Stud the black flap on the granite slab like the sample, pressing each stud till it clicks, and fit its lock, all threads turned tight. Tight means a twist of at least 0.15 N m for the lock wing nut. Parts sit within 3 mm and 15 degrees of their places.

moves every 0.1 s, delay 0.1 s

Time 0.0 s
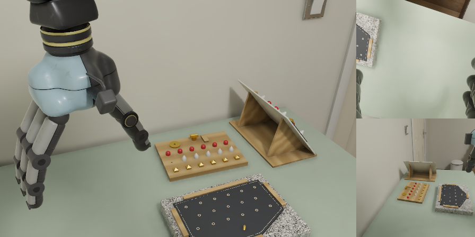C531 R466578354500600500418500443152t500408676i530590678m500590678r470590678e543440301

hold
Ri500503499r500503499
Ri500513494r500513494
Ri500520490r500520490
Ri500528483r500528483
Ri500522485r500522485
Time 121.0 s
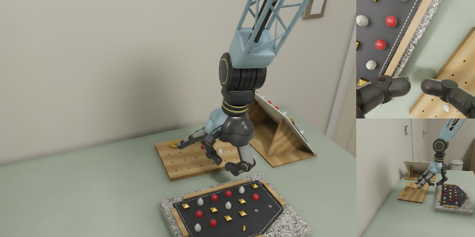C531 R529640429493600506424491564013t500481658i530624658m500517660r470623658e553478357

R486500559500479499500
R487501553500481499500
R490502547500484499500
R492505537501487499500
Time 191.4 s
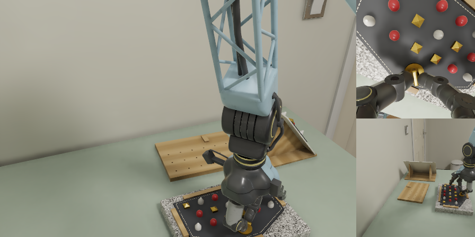C531 R537640381508599510563487577005t500485675i530600674m500513678r470605672e511468324

R501492500500457500500m500501500
R501494499500458500500t500496500i500508495m500504500r500507495
R501496500500460500500t500495500i500515491m500505500r500512492
R501497501500460500500i500516490r500516488
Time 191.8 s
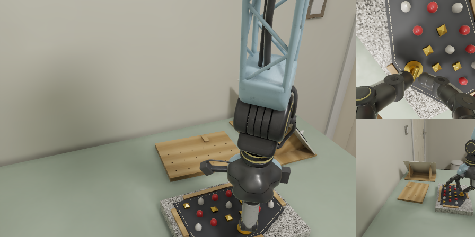C531 R537637381502599512511487599008t500484675i530602673m500514677r470604672e530461330

R501498500499459500500t500497501i500514490m500503501r500513490
R501499500499459500500r500510492
R501500501499456501500i500506495r500506495e537499515
R501500501500450501500t500499500i500505495
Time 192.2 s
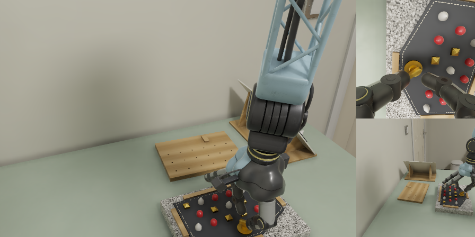C531 R537636381495599511453488588016t500479676i530619662m500519678r470621660e546458335

R501500501500445501500r500501499
R501500501500441500500i500503497r500503497
R501500501499440500500i500505496
R500502501499439500500r500503497
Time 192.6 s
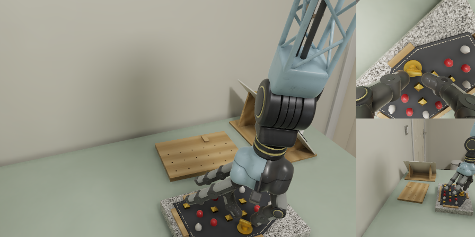C531 R537636381489599504405488529017t500479676i530620661m500519678r470622659e560459341

R500504501500439500500r500503497
R500507501500440500500i500501499e518513516
R499508500500445500500t500503500m500497500r500502498e512513515
R499507501500460500500t500505500m500494500e507511512
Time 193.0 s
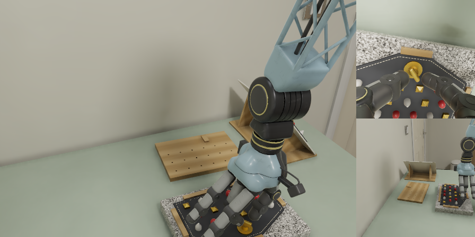C531 R537638381490599493418488444017t500478676i530625656m500519678r470622659e570463347

R500505500500476500500t500505500
R500503500500490500500t500505500m500494500r500503497
Rt500505500m500494500
Rt500505500m500494500
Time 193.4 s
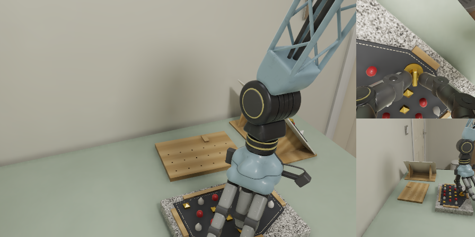C531 R537640381493599490448488415007t500483676i530625657m500514678r470621660e573466350

Rt500503498i500499501m500494497r500503497
R500500500500508500500t500508496i500495504m500486493r500500499
R501500500500530500500t500513493i500493506m500479488r500496503
R501499500500551500500t500514494i500493506m500478489r500494505
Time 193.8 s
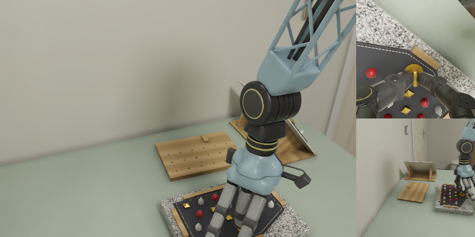C531 R537640381493599490441488420003t500485676i530622659m500511678r470618663e572466350

R501499500500560500500i500492506r500495504
R501499499500562501500i500492506r500496503
R501499499500562501500i500492506r500496502
R501499499500561500500i500492505r500497502
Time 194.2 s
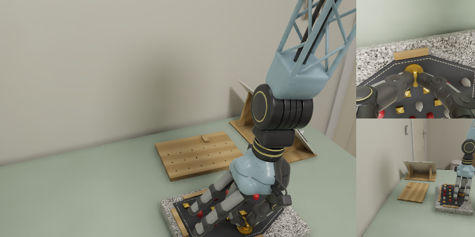C531 R537640381488599499401488494002t500486675i530613666m500511678r470611668e567463347

R500500499500561500500i500492505r500498501
R500500499500560500500i500493504m500478489r500495503
R500499499500555500500i500493504r500496503
R500499499500551500500i500494503r500496503
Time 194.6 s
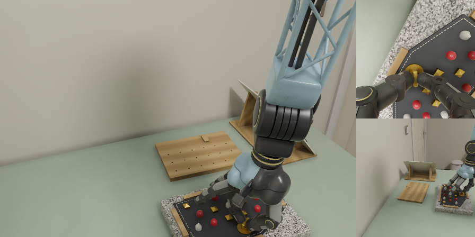C531 R537640381491599509432488573002t500486675i530604672m500511678r470606671e555461342

R500500500500545500500e458501484
R500500500500540500500i500496502r500502498
R499500500500538499500i500496502
R500500500500537499500
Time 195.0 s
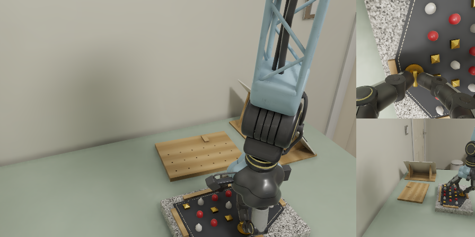C531 R537640381498599512490488599002t500486675i530598675m500511678r470604673e540461337

R499500500500536500500
R500500500500536500500
R500499500500532500500t500510496i500499500m500483492r500505497
R499498500500516499500t500503499m500494498r500502499
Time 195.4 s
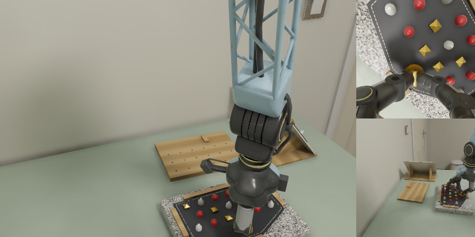C531 R537640381504599511541488590002t500486675i530596676m500511678r470602674e522465330

R500497499500496499500t500499500i500501500m500501500r500501500
R501495499500477499500
R502493500500464500500
R502492500500458500500t500499500m500501500r500499501
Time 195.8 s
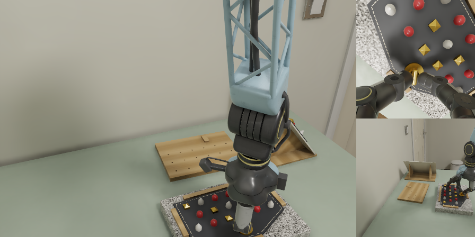C531 R537639381504599511530488595005t500484676i530597676m500513678r470602674e519465328

R502493500500457500500t500497500i500505497m500504500r500503498
R500495500500458500500t500494500i500512493m500507500r500510494
R500497500500459500500t500495500i500515491r500513491
R501498501500457501500i500516490r500518487
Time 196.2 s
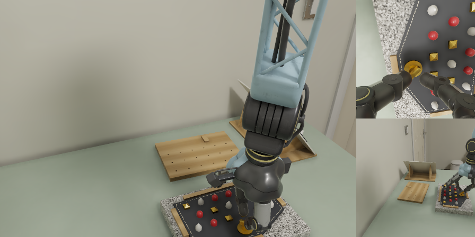C531 R537636381497599512470488594013t500481676i530604672m500517678r470605672e538459333

R502499501499454501500i500515489
R502500501499449500500i500512491r500507494
R501500501500445500500i500508493r500505495
R500500501500443500500r500505496e532504513
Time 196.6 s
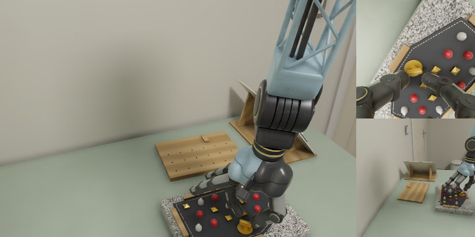C531 R537636381490599507415488552017t500479676i530621660m500519678r470618663e554458338

R501500501499442500500r500505496
R500502501499442500500r500505496e525508513
R500503501500442501500r500505496
R500505501500442501500e517511515
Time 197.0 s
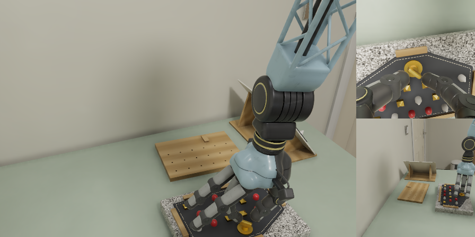C531 R537636381489599497405488471017t500479676i530624657m500519678r470622660e565460343

R500508501500444500500t500501500m500498500e511513515
R498508501500457499500t500505500m500495500
R500507500500472499500m500495500
R500503500500487500500t500505500m500495500
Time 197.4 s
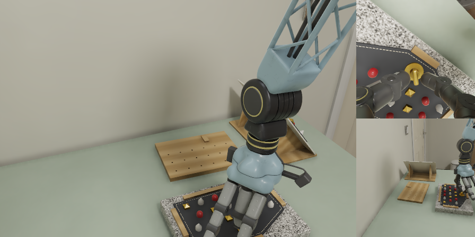C531 R537639382494599490448488416013t500481676i530624657m500517678r470623659e571465349

Rt500505500m500495500
R500500500500500500500t500505500m500494500
Rt500505500m500500499
R500500500500502500500t500503499m500493497
R500500500500511500500t500510495i500495504m500481491r500499501
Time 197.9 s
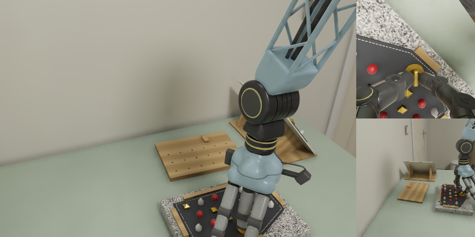C531 R537640382494599489454488412005t500486676i530624657m500514679r470623659e571466350

R500500499500523500500t500517491i500493506m500470484r500495504
R500500499500539500500t500520489i500492506m500465481r500492507
R501500499500552501500i500492506m500467481r500491507
R501500499500558501500t500520490i500492506m500466482r500492506
